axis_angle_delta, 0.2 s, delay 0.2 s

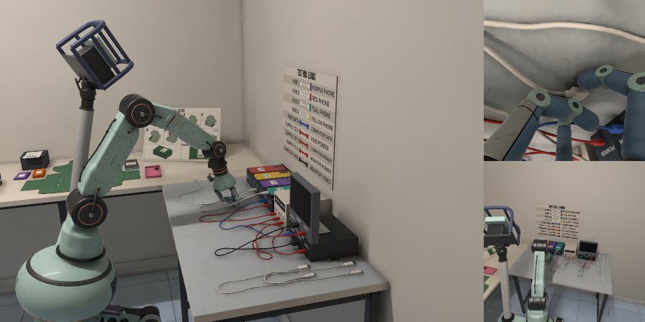R 510 128 -2, 24 -1 -97, 97 -4 24, 36, tips 0 28 103, 21 12 132, -21 12 133. Base. Camera 170 -1496 710, 22 93 -30, 97 -24 -2

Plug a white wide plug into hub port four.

position: 0.0 0.0 0.0; gripper: 1.1; thumb: 0.0 0.0 0.0; index: -1.1 -0.6 0.1; middle: 1.0 -0.5 0.2
base: 0.0 0.0 0.0
